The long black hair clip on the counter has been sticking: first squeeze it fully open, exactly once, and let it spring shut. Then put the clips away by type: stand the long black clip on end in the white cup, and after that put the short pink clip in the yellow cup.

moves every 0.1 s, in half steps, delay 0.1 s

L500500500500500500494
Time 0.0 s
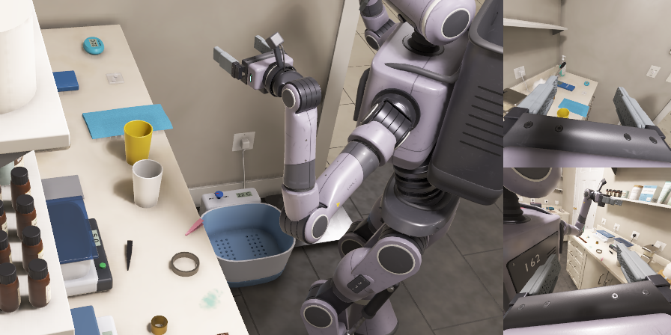C539 R586746733474507404408467523094e632806798 L516729629442508581581499558094e560794572

L493512495500498498500
L481532488500492498488
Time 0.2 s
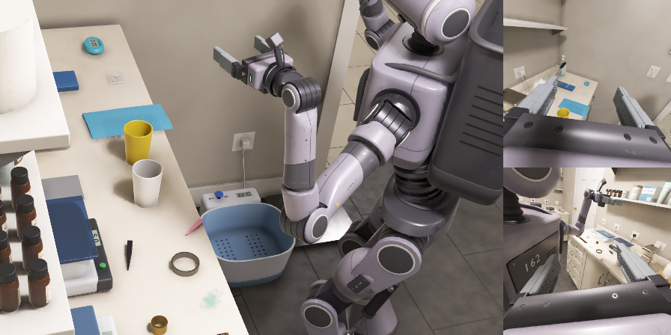C539 R586746733474507404408467523094e632806798 L516729629442508581581499558094e560794572

L472546484503484494500
L470550482503476490483
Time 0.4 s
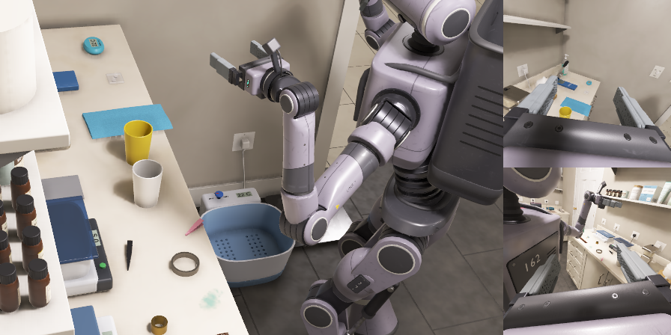C539 R586746733474507404408467523094e632806798 L514732628440508580580498560094e560797573

L472546482504468486500
L474542483504464486495
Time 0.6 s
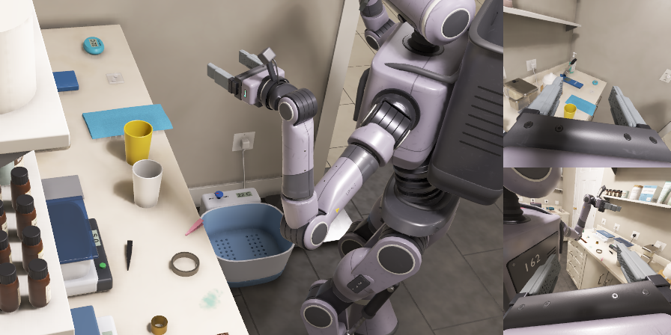C539 R586746733474507404408467523094e632806798 L510738625432510573572494569077e561802575

L476540483506464487500
L476540485506464487495
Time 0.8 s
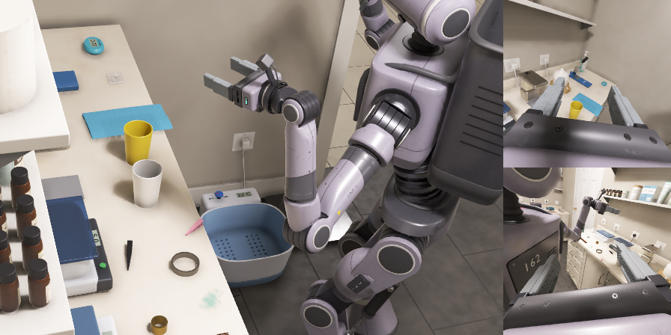C539 R586746733474507404408467523094e632806798 L507742623423512563562489578072e563804575

L476540485504464484500
L476540485504464484495
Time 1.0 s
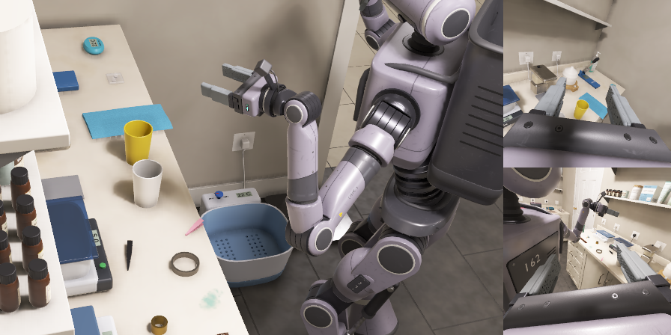C539 R586746733474507404408467523094e632806798 L505747622416515553551485585067e565807576

L476538483506464487500
L476540483506464487496
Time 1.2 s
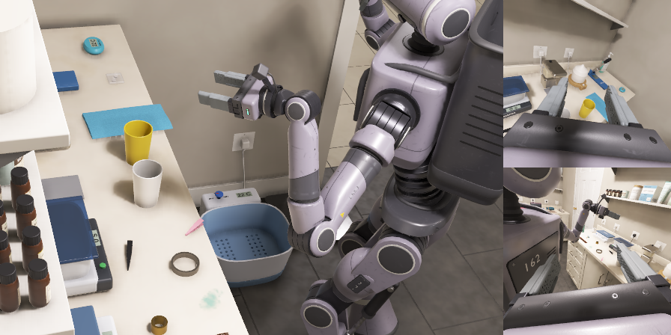C539 R586746733474507404408467523094e632806798 L503750620412518544541482589062e566807575

L478540483504464486500
L478540483504464486500
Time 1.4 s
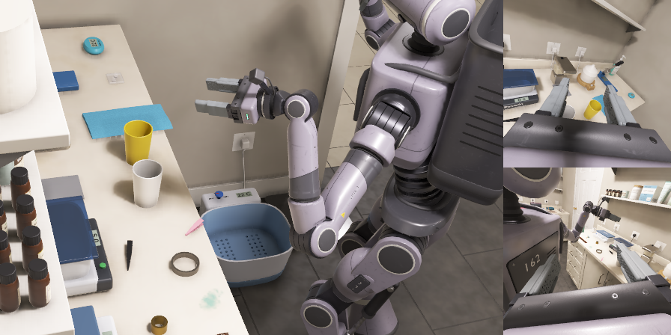C539 R586746733474507404408467523094e632806798 L500755618407522530525477594058e567807575

L478540485504464486500
L476540483504464484500
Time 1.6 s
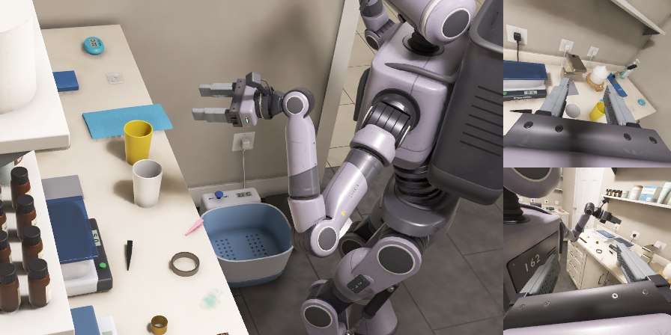C539 R586746733474507404408467523094e632806798 L498759616405527518511475596058e567806573

L478540483506464485500
L478540483506464487500
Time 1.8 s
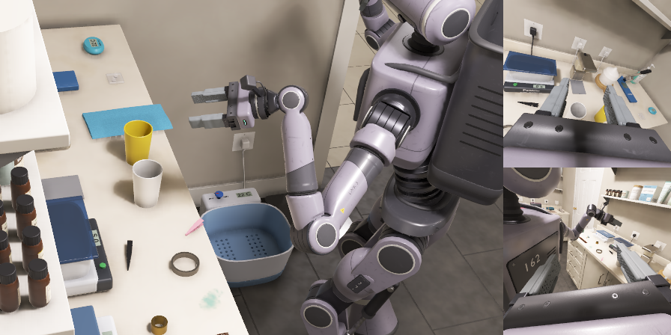C539 R586746733474507404408467523094e632806798 L495763615405532506497474596058e567804572

L478540483504464486500e491450479
L478540483504464484500e494422465
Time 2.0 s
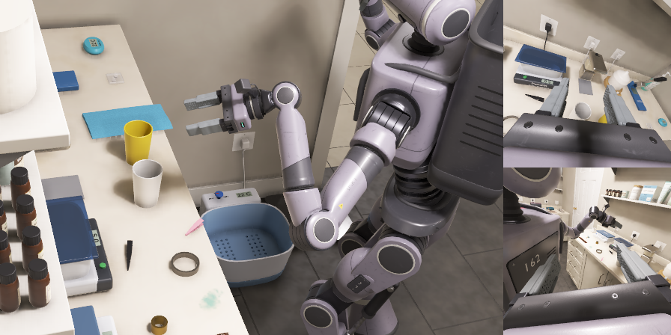C539 R586746733473507404408467523094e632806798 L493768613407536494483472595058e566800571

L480540485506466487500e494408469
L480538483506466487500e486424484
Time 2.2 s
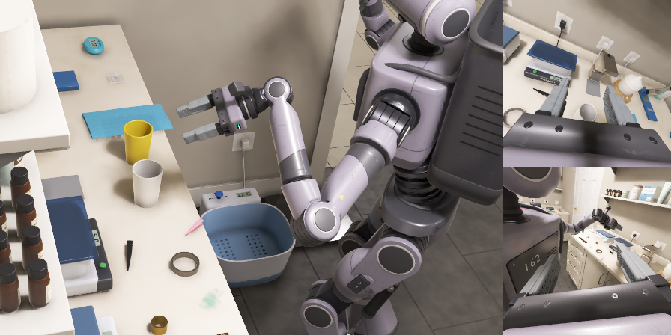C539 R586746733473507404408467523094e632806798 L491771612410540485473472592058e565792568

L480538481506466487500e471462511
L480540481506464487500e460496527
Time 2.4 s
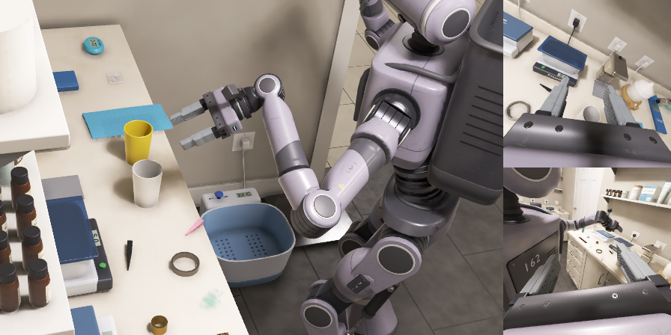C539 R586746733473507404409467523094e632806798 L488776609415545472457472586058e564784566

L480542485506466485500e457514537
L480542485504466484500e459514539
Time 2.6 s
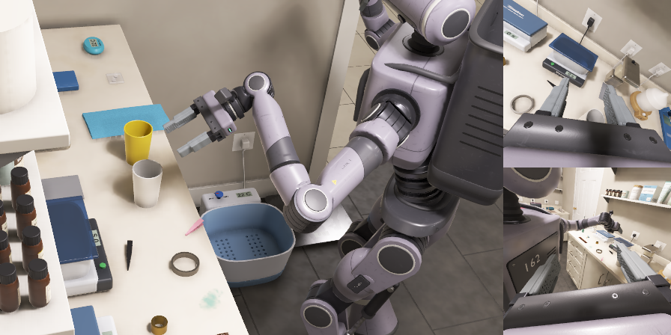C539 R586746733473507404408467523094e632806798 L486780607422550463445473579058e560783568

L480542485504466486500e463510538
L482542486504464486500e466500534
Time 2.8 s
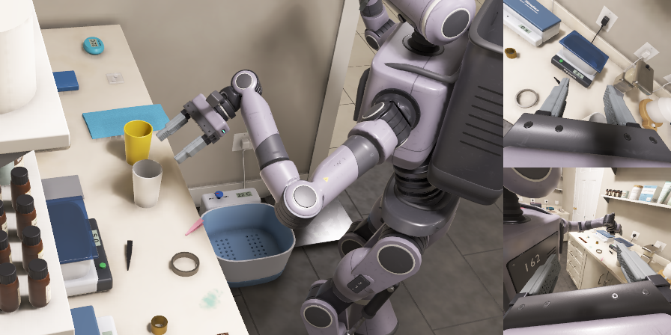C539 R586746733473507404408467523094e632806798 L484784606430555454434475571058e555784573

L482540486506464487500e468482528
L482538486506466487500e471462523
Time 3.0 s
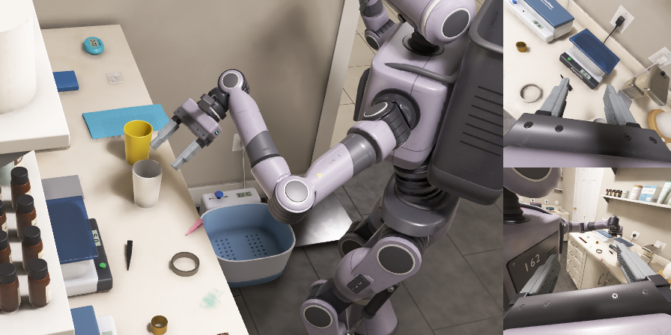C539 R586746733473507404408467523094e632806798 L483788604437558448427477564058e551785576

L482540486506466487500e476452517
L482540484504466486500e475452521
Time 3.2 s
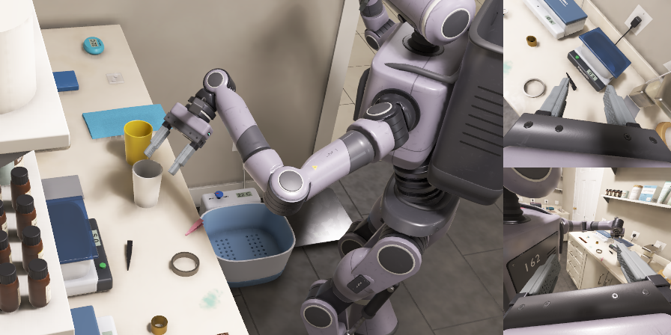C539 R586746733473507404408467523094e632806798 L480793603449562441416480550058e548781579

L482542482504464486500e475462527
L482540482506464487500e471478537
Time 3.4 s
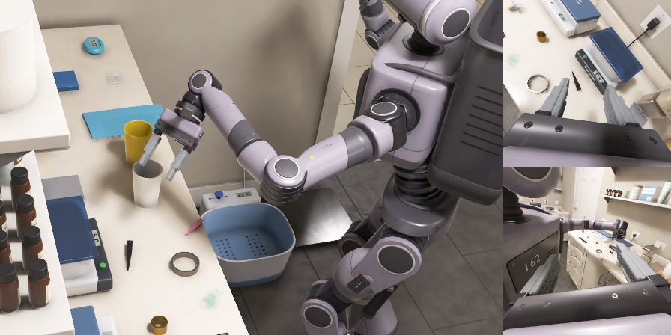C539 R586746733473507404409467523094e632806798 L479796601458565437411483542058e546776581

L482540484506466487500e473488539
L484542486506466485500e472496545
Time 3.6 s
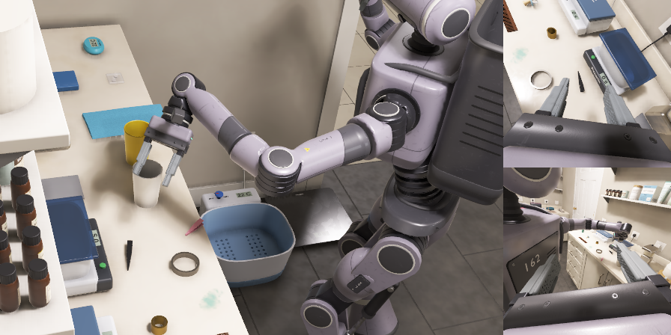C539 R586746733473507404408467523094e632806798 L476801599473569432404488526058e543773585

L482544484506464485500e472496551
L478550481506466487500e471492555
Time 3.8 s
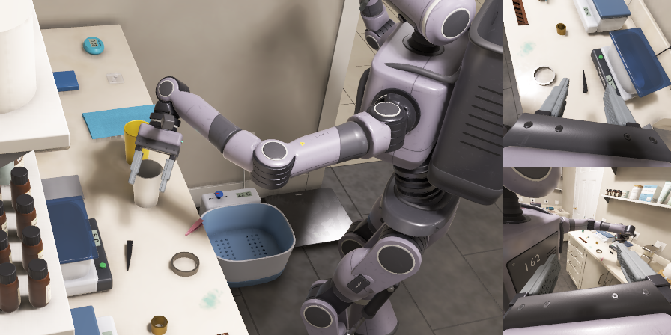C539 R586746733473507404409467523094e632806798 L475806597486571431401493513058e540773589

L475558477503470488500e475500559
L473566473503480492500e480512552
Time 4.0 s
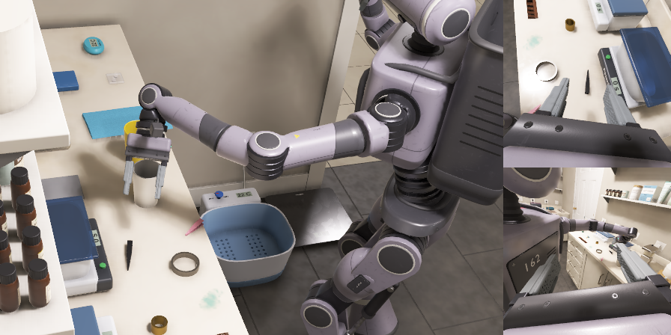C539 R586746733473507404409467523094e632806798 L472811595498573431400498500058e537772595

L475570471500490496500
L481562474500496500500
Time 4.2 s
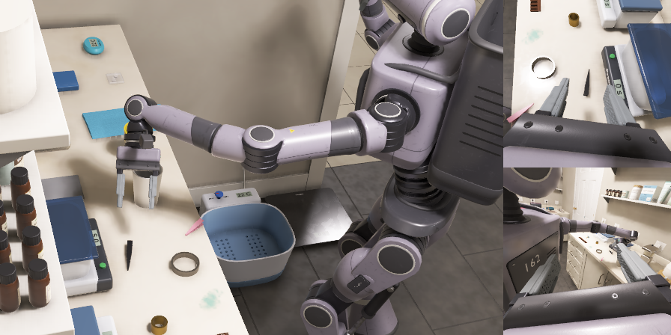C539 R586746733473507404408467523094e632806798 L470817593504573432400500495058e534773601

L488544480
hold
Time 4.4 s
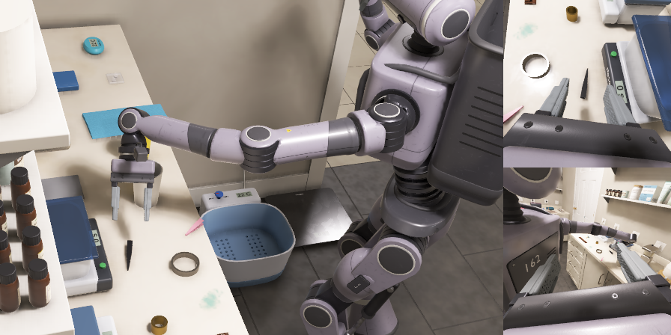C539 R586746733473507404408467523094e632806798 L468825589505573432400501493058e533776605

L500504498
L500500500
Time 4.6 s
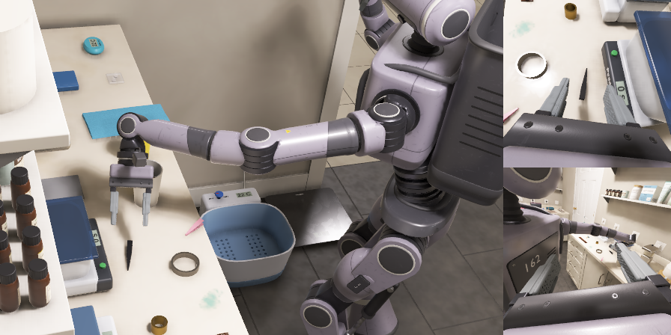C539 R586746733473507404408467523094e632806798 L468826589505573432400500493058e533777605

hold
hold
L500516496500500500460
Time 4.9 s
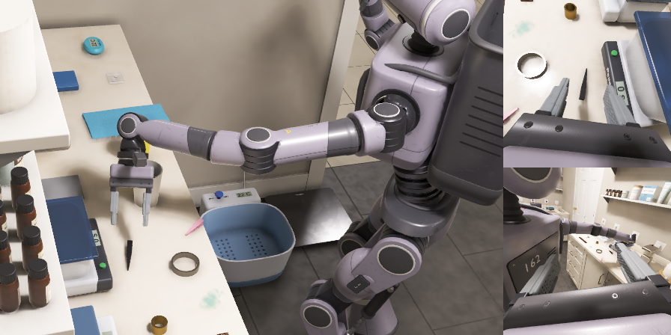C539 R586746733474507404408467523094e632806798 L468826589505573432400500493058e533777605

L503534492500500500460
L503542492500502500460
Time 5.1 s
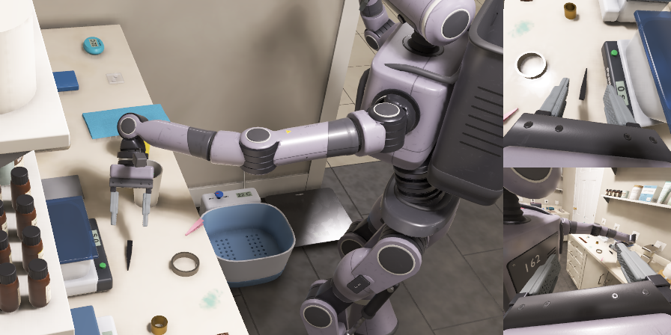C539 R586746733474507404408467523094e632806798 L468827588505573432400500493058e533777605

L503540494
L500534496
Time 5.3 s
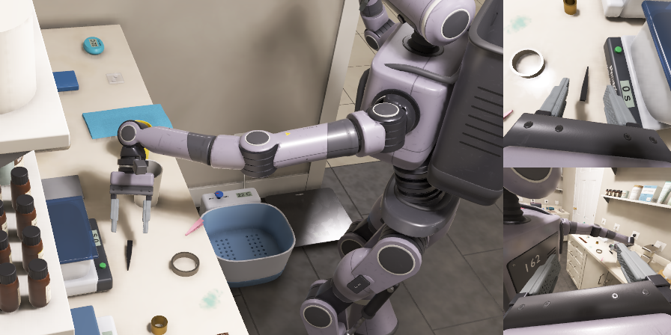C539 R586746733474507404408467523094e632806798 L468832588505573432400500493058e534779604

L500526498500500500463
L500514500
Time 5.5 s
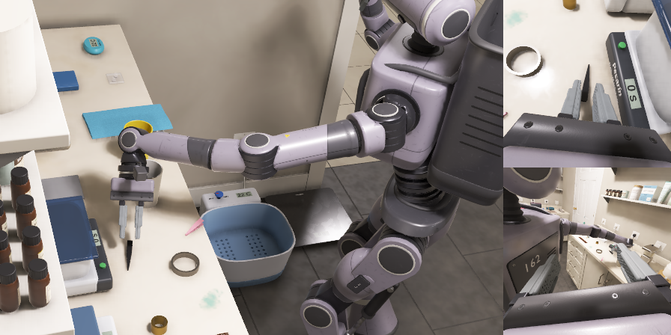C539 R586746733474507404408467523094e632806798 L468835587504573432400500494018e534781605

hold
L500500500
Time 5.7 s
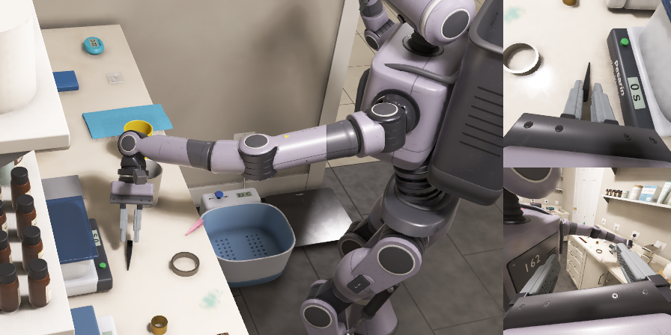C539 R586746733474507404408467523094e632806798 L468837587504573432400500494018e534782605

hold
hold
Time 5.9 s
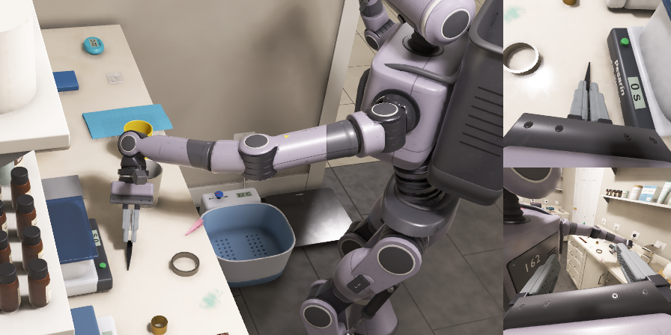C539 R586746733474507404408467523094e632806798 L468837587504573432400500494000e534782605

hold
L498508496
L497516496
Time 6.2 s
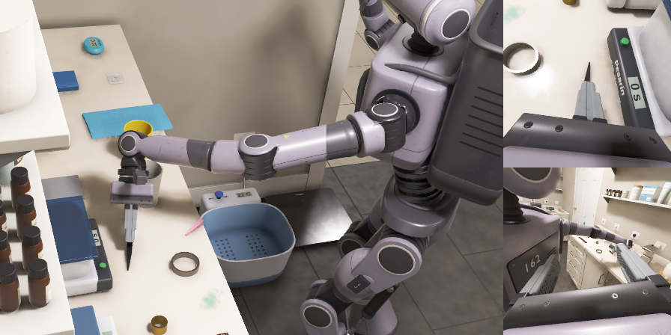C539 R586746733474507404408467523094e632806798 L468837587504573432400500494000e534782605

L496522498
L500528504
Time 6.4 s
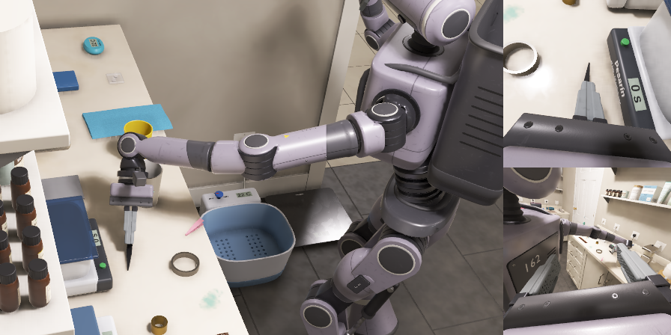C539 R586746733474507404408467523094e632806798 L468838586504573432400500494000e534782606

L500534504
L500538504
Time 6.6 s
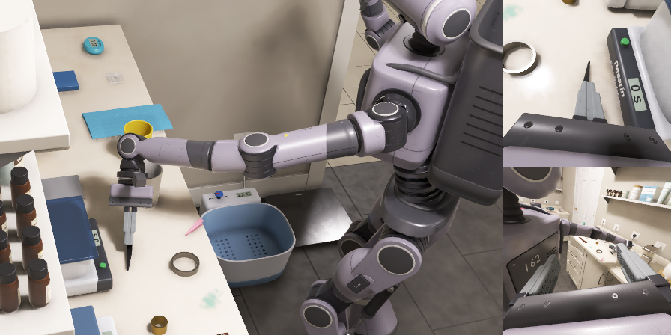C539 R587746734474506404409467523094e632806798 L468839586504572431400499493000e533783607

hold
hold
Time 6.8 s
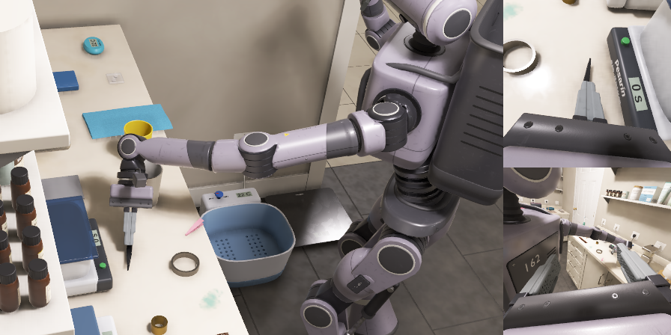C539 R587746734473506404409466523094e632806798 L468839586504572430400499493000e533783608

L500536502
hold
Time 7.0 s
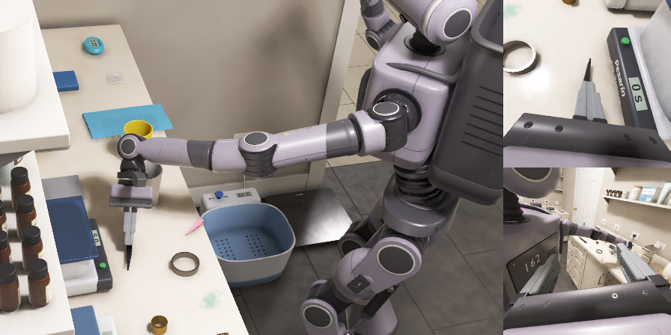C539 R587746734473506404409466523094e632806798 L468839586504571430400499493000e533783609

hold
L500542504
L500546504
L500552504
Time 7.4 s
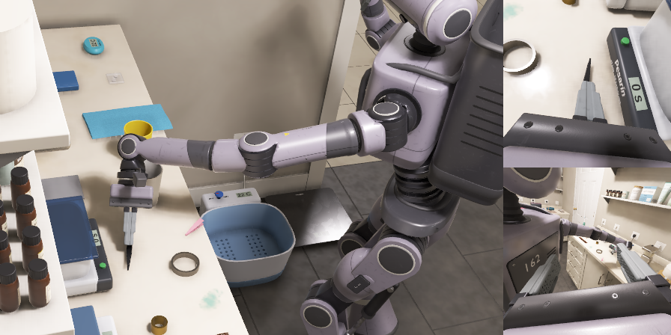C539 R587746734473506404409466523094e632806798 L468839586504571430400499493000e533784609

L500556504
hold
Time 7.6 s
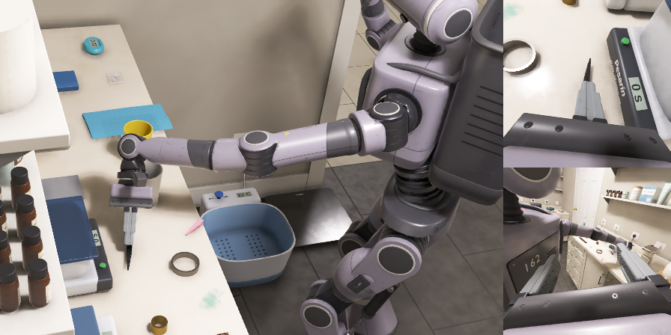C539 R587746734473506404409466523094e632806798 L468839586504571429400498493000e533784610

hold
L500532502
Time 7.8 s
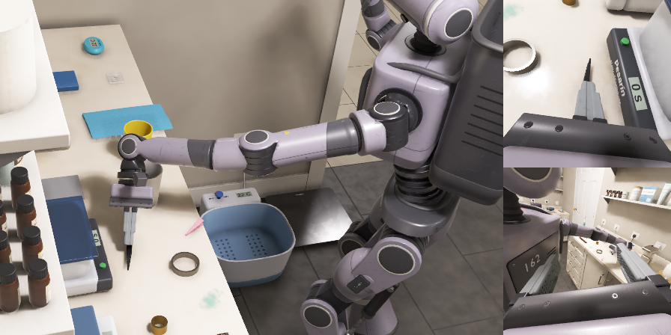C539 R588746734473506404409466523094e632806798 L468839587504570429400498493000e533784610

L502508500509502495538
L503484506508502497500
